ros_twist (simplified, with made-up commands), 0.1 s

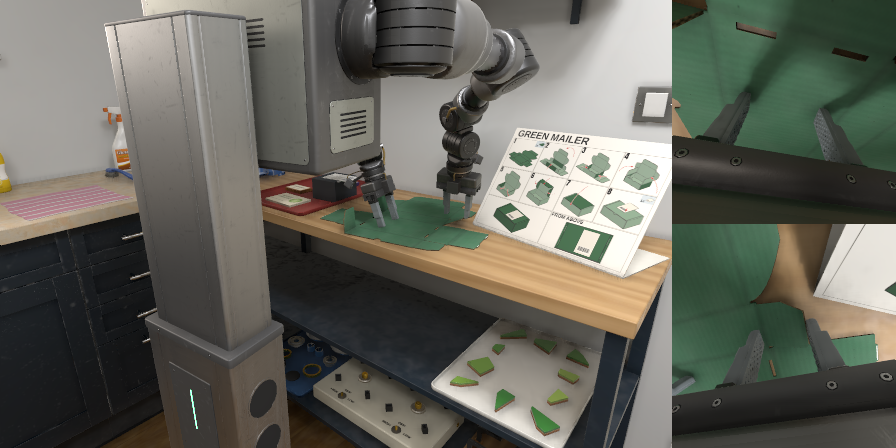R 658 -126 44, 21 7 -97, 0 -100 -7, 49. L 565 46 17, 0 -34 -94, 100 1 0, 72. Base. Camera -509 -541 429, 77 55 -33, 58 -82 -3

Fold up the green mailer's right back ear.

right_twist: {linear: {x: -0.005, y: 0.086, z: 0.050}, angular: {x: 0.00, y: 0.00, z: 0.00}}
right_gripper: {position: 0.046}
left_twist: {linear: {x: 0.000, y: 0.000, z: 0.000}, angular: {x: 0.00, y: 0.00, z: 0.00}}
left_gripper: {position: 0.073}
cmd_vel: {linear: {x: 0.000, y: 0.000}, angular: {z: 0.00}}
